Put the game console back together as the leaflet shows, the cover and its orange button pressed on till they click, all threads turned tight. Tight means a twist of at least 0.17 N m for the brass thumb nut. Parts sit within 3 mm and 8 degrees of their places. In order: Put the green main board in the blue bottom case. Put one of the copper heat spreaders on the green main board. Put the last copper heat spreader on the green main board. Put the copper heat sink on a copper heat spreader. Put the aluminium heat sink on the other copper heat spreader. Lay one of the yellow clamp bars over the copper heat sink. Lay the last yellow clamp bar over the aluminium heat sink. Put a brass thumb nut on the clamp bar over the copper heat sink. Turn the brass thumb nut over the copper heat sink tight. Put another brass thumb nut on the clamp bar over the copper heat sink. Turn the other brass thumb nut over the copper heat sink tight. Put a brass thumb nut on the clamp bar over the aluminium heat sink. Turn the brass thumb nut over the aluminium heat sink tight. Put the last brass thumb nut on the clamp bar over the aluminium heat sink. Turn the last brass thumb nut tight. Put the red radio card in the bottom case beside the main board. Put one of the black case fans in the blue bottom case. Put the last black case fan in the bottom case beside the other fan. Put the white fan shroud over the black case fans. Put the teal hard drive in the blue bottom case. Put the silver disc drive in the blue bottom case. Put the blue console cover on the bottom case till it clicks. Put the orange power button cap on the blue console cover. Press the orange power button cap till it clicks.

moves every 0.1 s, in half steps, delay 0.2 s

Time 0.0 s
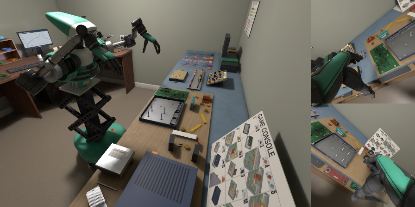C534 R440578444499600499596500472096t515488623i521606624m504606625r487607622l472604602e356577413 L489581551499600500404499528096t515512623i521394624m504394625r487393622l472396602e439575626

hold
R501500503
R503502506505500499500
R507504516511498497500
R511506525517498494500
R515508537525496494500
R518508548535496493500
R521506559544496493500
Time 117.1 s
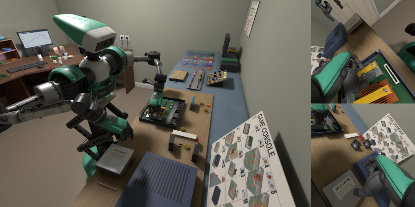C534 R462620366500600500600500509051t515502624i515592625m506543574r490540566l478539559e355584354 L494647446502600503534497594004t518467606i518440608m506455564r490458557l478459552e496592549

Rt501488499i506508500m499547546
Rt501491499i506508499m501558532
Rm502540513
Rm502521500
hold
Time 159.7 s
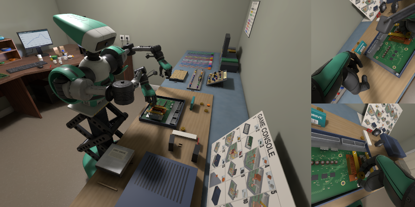C534 R491642465500600500556500417019t514530624i524565625m507564625r490543556l478541551e461585403 L515621516500600500429500570013t517473606i517433608m506457574r490459566l479461560e441586594

R498498499500388500500t500497500m500503499e458474406
R499498497500388500500t500496500i500501500m500502500r500499501l500499501
R499500497502388501500i500501500m500502500r500499502l501498503e444492409
R499500497502388501500t500498500m500502501r500498506l501498505
R501500498503394499500r500499504e452498439
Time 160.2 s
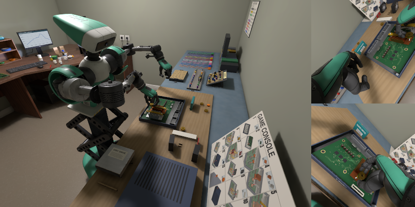C534 R491642465499600499600500496027t515526624i524568625m506568624r490543556l478541551e453577382 L515621516501600500429501570013t517473606i517433608m506457574r490459566l479461560e441586594

R501498498503404499500t500499500r500497504
R501498498502414501500r500498503l500500502
R503498499503418502500i500501500r500499503
R504498500503420502500l500500502
R502500501503420502500l500500502e510566503
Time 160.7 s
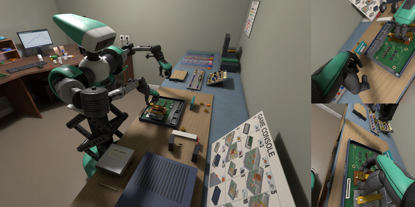C534 R490642464500600498564501577030t515524624i524569625m506570625r490539563l479539557e443576369 L515621516500600500429500570013t517473606i517433608m506457574r490459566l479461560e441586594

R500500500502410501500r500501501e522586522
R501502498502398501500r500501501
R502500501502390501500r500501501
R501500503499386502500t500501500m500498500
R499498502499386502500t500506500i500494500m500493500e555504593
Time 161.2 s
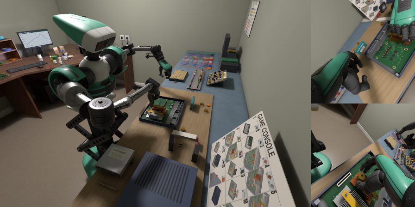C534 R491642464500600500491500600031t515524624i524570625m506570625r490540565l478539559e447591373 L515621516501600500429500570013t517473606i517433608m506457574r490459566l479461560e441586594

R499498502500390500500t500511500i500490500m500489500
R500498500500424500500i500490500m500495500
Rt500498500i500496500m500500499
R498500499497494501500t499502499i499500500m500497499
Rt500508498i499498499m500494498r500500499l501500499
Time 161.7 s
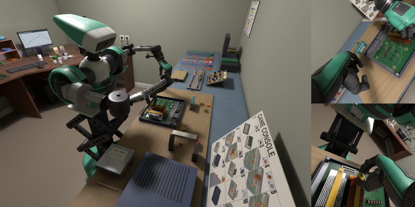C534 R491642465500600501415499553018t516529625i524562625m507563626r490540566l478539559e458594393 L515621517500600500429500570013t517473606i517433608m506457574r490459566l479461560e441587594

R500500500498502499500t500511497i499497499m500493498r500500497l501500497
R500500500498534499500e488496470
R500500500498572499500i500497499m499494498r500500497l501500497
R499500497500596500500r500500497
R499500497500604500500t501511497i499496499m499493498r500500497l500500498e454494417
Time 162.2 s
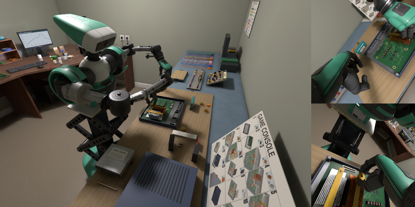C534 R491642465500600500418500558017t515530624i523562625m507562625r490540563l479539557e458594392 L515621517500600500429500570013t517473606i517433608m506457574r490459566l479461560e441587594

R501500498500604500500t501512497i499496499r500500497l500500498
R501500498500604500500t502513497i499495499m500492497r500500497l500500498e454468433
R498500499501598498500i499495498l500501498
R498500499501592498500r499501498
R498500499501588498500l500501499
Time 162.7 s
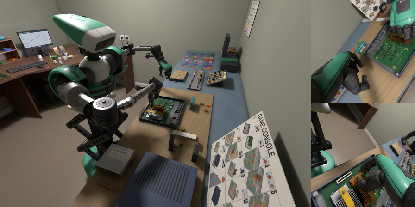C534 R491642464500600499495501600017t515530624i524561625m506563626r491540559l479539553e447591373 L515621517500600500429500570013t517473606i517433608m506457574r490459566l479461560e441586594

R498500499500586500500e489496487
R498500499500586500500m500491497r500501499l500501499e500530500
R498500499500594500500
R498500499498600499500
R498500499498604499500r500502499
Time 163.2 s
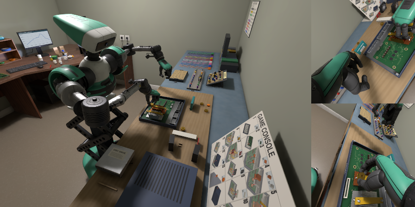C534 R491642465499600500568501574016t515531624i523562625m506563626r490541557l478541552e443587367 L515621517500600500429500570013t517473606i517433608m506457574r490459566l479461560e441587594

R497500501498604499500
R497500501498604499500e555494584
R497500501497604501500
R499500502497604501500e547476597
R496500502497598501500t500509498i499495499m499493497e537448594
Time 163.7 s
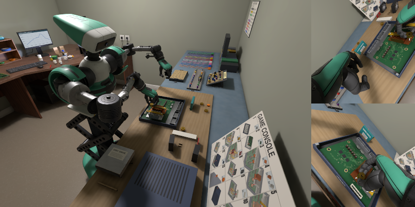C534 R491642465500600501600500501017t516531624i523562625m507563626r490543556l478541551e453589381 L515621516500600500429500570013t517473606i517433608m506457574r490459566l479461560e441587594

R497500501496564500500t500503499i500498499m500497499e521446566
R497500501497520501500t500499500i500501500m500501500e506458529
R498500499499466502500t500498500i500501500e491460481
R498500499500422500500t500498500i500502500m500501500
R499500497500402500500t500497500i500502500m500502500
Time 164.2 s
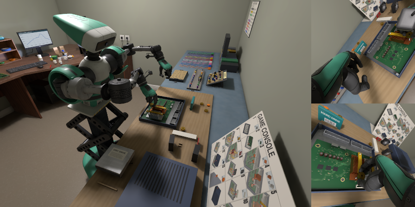C534 R491642465500600500575500433019t515530624i524563625m507565626r490543556l478541551e460580398 L515621517500600500429500570013t517473606i517433608m506457574r490459566l479461560e441586594

R498498499500398500500t500494500i500506500m500507500r500499501l500499501
R500500500500398500500t500495500i500506500m500508500r500499502l501498503
R501500498500398500500t500497500i500504500r500498506l501498505
R502500497501398498500i500501500m500502500r500499504e451500434
R502500497503400499500i500499500r500497504
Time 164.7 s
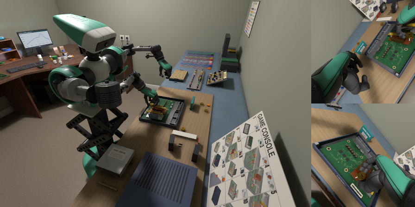C534 R490643465499600499600501509030t515524624i524570625m506570626r490542557l478540552e451576379 L515621516500600500429500570013t517473606i517433608m506457574r490459566l479461560e441587594

R501500498502408501500r500498503l500500502
R503498499502418501500m500499500r500499503
R503498499502422501500m500498500l500500502
R503498499502420501500e505554499
R503500499502416501500r500501501l500500502e514582511
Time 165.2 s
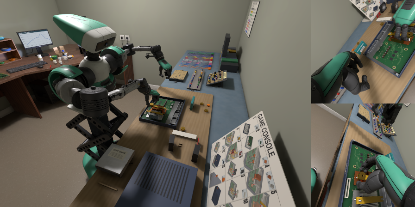C534 R490643464500600499559501581032t515523624i524570625m506572625r490539564l479539557e443576369 L515621516500600500429500570013t517473606i517433608m506457574r490459566l479461560e441587594

R501502498502410501500r500501501
R501502498502402501500r500501501
R500500500500398500500
R501498503500396500500t500502500i500499500m500498500
R501498503499396502500t500508500i500493500m500492500e549502587
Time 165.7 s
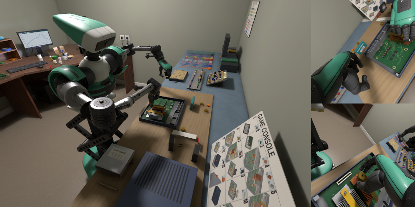C534 R491643464500600500485500599031t515523624i524570625m506570625r490540565l478539560e448591374 L515621516500600500429500570013t517473606i517433608m506457574r490459566l479461560e441586594

R499500502497398501500t500511500i500489500m500489500
R500500500498430499500t500505499i500498500m500498499l501500499
R500500500498470499500t500508497i499498499m500497498r500500498l501501498
Rt499513495i499497498m500496497r500500497l501500497
Rt499512496
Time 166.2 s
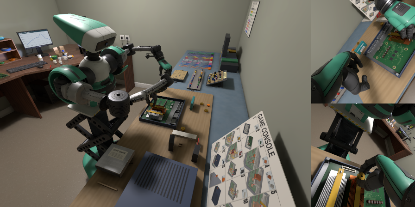C534 R491642465500600501416499554019t517529625i524562625m506563626r490540566l479539560e458594393 L515621517500600500429500570013t517473606i517433608m506457574r490459566l479461560e441586594

R499498502497502501500m499495498r500500497l500500497
R499498502498536499500t498509498i500498500r500500497e489494468
R498498499498578499500t498508498m500497499r500500497l501501498
R498498499498604499500i500499500r500500497l500501498
R498498499500608500500t499508498l500501498e450490415
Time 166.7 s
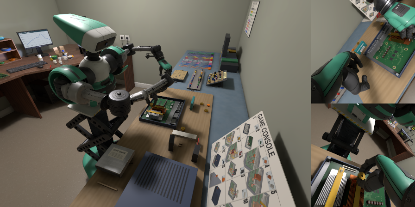C534 R491643464500600500420500559017t516530624i524562625m506563624r491540561l479539555e458593391 L515621517500600500429500570013t517473606i517433608m506457574r490459566l479461560e441587594

R500498500503576499500t501509498i499498499m500495498r499501498l500500498
R500498500503532499500t501510498m500494498r499501498l500501498
Rt502510497i499497499
R500498500500500500500t502511497m499493498r500501499
R500498500t502512497i499497499r500502499
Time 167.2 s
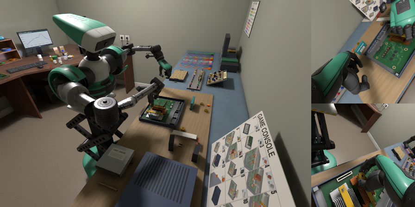C534 R491642464500600500477500597017t514531624i523562625m507564625r490541558l479541552e449592375 L515621516500600500429500570013t517473606i517433608m506457574r490459566l479461560e441586594

hold
Lt501502503i500497504m500500503
Lt501510512i500487514m499497518
Lt501522517i500473516m498482538
Lt500530513i503471511m499449545
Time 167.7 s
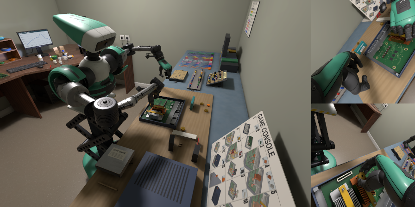C534 R491642464500600500477500597017t515531624i523562625m506564625r490543556l478541551e449592375 L515621516500600500429500570014t517474607i517432609m506457575r490459566l479461560e441586594

Lt498527504i505480503m501447531
Lt497516499i506492499m502462509
Li504496499m501481500
Lt499503499
hold
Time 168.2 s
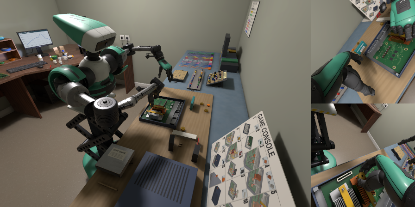C534 R491642464500600500477500597017t515531624i523562625m506564625r490543556l478541551e449592375 L515621516500600500429500570094t516509624i522398625m506403626r490459566l479461560e441586594

hold
Rt501506499i500498500m500496499 L516502493500502500500t500490502i500505501m500505500
Rt499500500i500499500m500499500 L532506484500504500500t500484502i500511501m500511500
Rt500499500i500501500m500501500 L550510474500508500500t500484501i500513501m500511500
R500498500t500499500i500502500m500502500 L563512468500510500500t500489500i500511500m500511500
